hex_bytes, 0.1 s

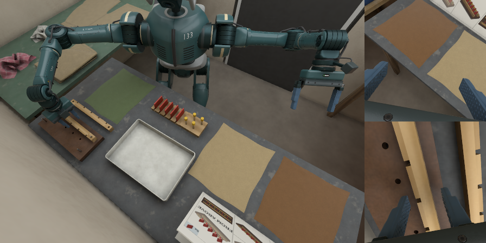R -557 719 422, 0 100 0, 59 0 81, 48. L 427 526 346, -8 74 -67, -99 0 12, 110. Base. Camera 1576, -3 87 49, 100 4 0

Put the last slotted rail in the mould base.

7F58657BA8008008008FC800800800800800800000800800800
